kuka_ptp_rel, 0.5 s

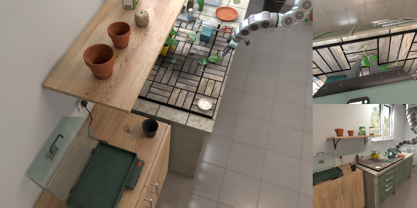R joints -37 -10 -22 32 -40 -23 10, 328 139 68, 34 3 -94, -7 100 0, 31. Torso joints 552. Base. Camera 266 1700 1510, 20 -55 -81, -94 -34 0

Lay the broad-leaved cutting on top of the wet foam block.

PTP_REL {A1 2.72, A2 -0.02, A3 1.51, A4 -0.77, A5 2.43, A6 0.54, A7 -0.44}
GRIP(27.7)
